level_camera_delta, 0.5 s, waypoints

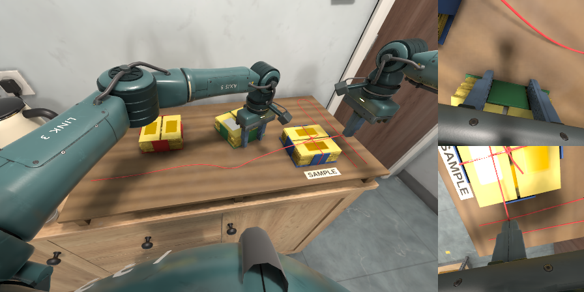R 375 345 403, -1 100 1, -15 -1 99, 0. L 107 405 435, 0 100 1, -86 0 -52, 52. Base. Head 10 45. Camera 1283, 0 71 71, 100 0 0

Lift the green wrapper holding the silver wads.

R500500500500500500501 L500500500500500500492 B500500500 E499500
